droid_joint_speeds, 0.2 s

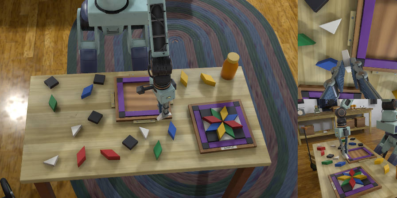R joints -28 43 -14 98 24 40 69, 527 180 82, 1 10 -100, -94 -35 -4, 16. Torso joints 303. Base. Camera 1348 -12 1334, -57 9 -81, 10 99 4

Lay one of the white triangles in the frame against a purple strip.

[0.54, -0.28, 0.44, 0.39, 0.16, -0.18, -0.97, 0.93, 0.000, 0.000, 0.000, 0.00]
